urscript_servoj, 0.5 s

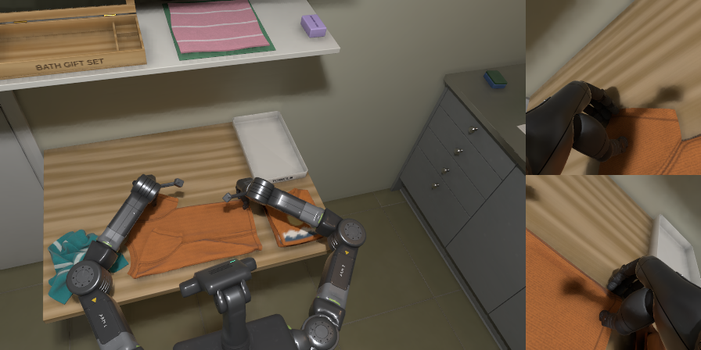R joints 111 42 -78 95 -118 79 -127, 663 -189 16, 1 0 -100, 100 0 1, 33, tips 15 23 125, 21 71 125, 4 71 125, -13 71 122, -28 73 109. L joints 111 21 -78 65 60 -74 45, 757 116 16, 1 0 -100, -100 0 -1, 37, tips 15 -21 124, 21 -73 125, 4 -73 125, -13 -73 122, -28 -75 109. Torso joints 86. Base. Camera -161 124 1244, 58 -26 -77, -31 -95 9
servoj([1.9312, 0.7359, -1.3663, 1.6641, -2.0631, 1.3814, -2.2134]) # right
rq_move(167) # right
set_thumb([0.015, 0.023, 0.125]) # right
set_index([0.021, 0.071, 0.125]) # right
set_middle([0.004, 0.071, 0.125]) # right
set_ring([-0.013, 0.071, 0.122]) # right
set_little([-0.028, 0.073, 0.109]) # right
servoj([1.9398, 0.3632, -1.3628, 1.1269, 1.0464, -1.2920, 0.7783]) # left
rq_move(157) # left
set_thumb([0.015, -0.021, 0.124]) # left
set_index([0.021, -0.073, 0.125]) # left
set_middle([0.004, -0.073, 0.125]) # left
set_ring([-0.013, -0.073, 0.122]) # left
set_little([-0.028, -0.075, 0.109]) # left
set_torso([0.086])
set_base([0.000, 0.000, 0.0000])

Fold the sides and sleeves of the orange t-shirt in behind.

servoj([1.9258, 0.7359, -1.3692, 1.6646, -2.0692, 1.3757, -2.2107]) # right
rq_move(188) # right
set_thumb([0.015, 0.028, 0.124]) # right
set_index([0.021, 0.069, 0.125]) # right
set_ring([-0.013, 0.067, 0.122]) # right
set_little([-0.028, 0.069, 0.109]) # right
servoj([1.9325, 0.3628, -1.3646, 1.1262, 1.0410, -1.2852, 0.7806]) # left
rq_move(205) # left
set_thumb([0.016, -0.037, 0.121]) # left
set_index([0.021, -0.064, 0.124]) # left
set_middle([0.004, -0.069, 0.124]) # left
set_ring([-0.013, -0.068, 0.122]) # left
set_little([-0.028, -0.070, 0.109]) # left
set_base([0.000, 0.000, 0.0001])
